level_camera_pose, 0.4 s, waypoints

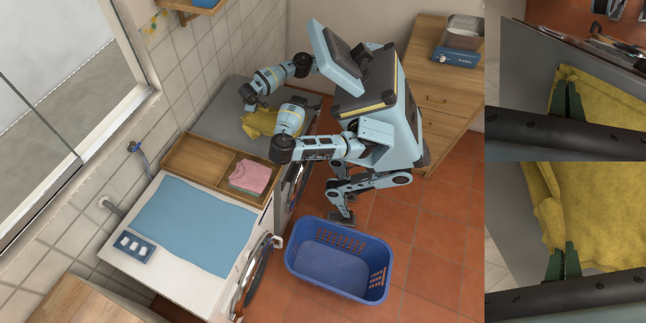R -34 1141 1147, 15 90 40, -31 43 -85, 4. L 202 1144 1076, 18 86 47, -30 50 -81, 3. Base. Camera 2023, -8 82 57, 100 10 0
R491785537515590540469543415004 L550786519518586547470550419003 B500500500

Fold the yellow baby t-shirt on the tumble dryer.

R491785535513593535468537413005 L550786519516590541469544416000
